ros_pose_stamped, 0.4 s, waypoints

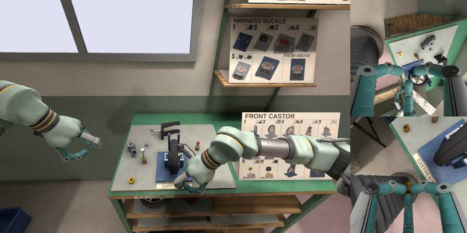R 381 10 116, -4 49 -87, 52 -73 -44, 9, tips 0 -13 132, 11 6 132, -10 5 132. L 427 323 229, 29 -29 -91, 89 44 14, 26, tips 0 21 132, 18 -10 132, -18 -11 132. Base. Camera 102 24 615, 81 4 -59, 6 -100 1
right_pose: {position: {x: 0.3814, y: 0.0100, z: 0.1162}, orientation: {x: -0.930, y: -0.264, z: -0.052, w: 0.251}}
right_gripper: {position: 0.0088}
right_thumb: {thumb_x: 0.0000, thumb_y: -0.0135, thumb_z: 0.1316}
right_index: {index_x: 0.0111, index_y: 0.0058, index_z: 0.1319}
right_middle: {middle_x: -0.0100, middle_y: 0.0053, middle_z: 0.1321}
left_pose: {position: {x: 0.4271, y: 0.3232, z: 0.2294}, orientation: {x: 0.528, y: 0.824, z: -0.045, w: 0.203}}
left_gripper: {position: 0.0258}
left_thumb: {thumb_x: 0.0000, thumb_y: 0.0208, thumb_z: 0.1321}
left_index: {index_x: 0.0178, index_y: -0.0104, index_z: 0.1321}
left_middle: {middle_x: -0.0184, middle_y: -0.0105, middle_z: 0.1325}
base: {forward: 0.0000, left: 0.0000, turn_left: 0.000}

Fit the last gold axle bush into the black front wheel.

right_pose: {position: {x: 0.3897, y: -0.0018, z: 0.1131}, orientation: {x: -0.929, y: -0.261, z: -0.050, w: 0.258}}
right_gripper: {position: 0.0000}
right_thumb: {thumb_x: 0.0000, thumb_y: -0.0077, thumb_z: 0.1281}
right_index: {index_x: 0.0038, index_y: 0.0011, index_z: 0.1269}
right_middle: {middle_x: -0.0016, middle_y: 0.0009, middle_z: 0.1262}
left_pose: {position: {x: 0.4360, y: 0.3099, z: 0.2296}, orientation: {x: 0.529, y: 0.825, z: -0.042, w: 0.195}}
left_gripper: {position: 0.0259}
left_thumb: {thumb_x: 0.0000, thumb_y: 0.0209, thumb_z: 0.1321}
left_index: {index_x: 0.0179, index_y: -0.0105, index_z: 0.1320}
left_middle: {middle_x: -0.0192, middle_y: -0.0108, middle_z: 0.1324}
base: {forward: 0.0013, left: -0.0012, turn_left: -0.001}
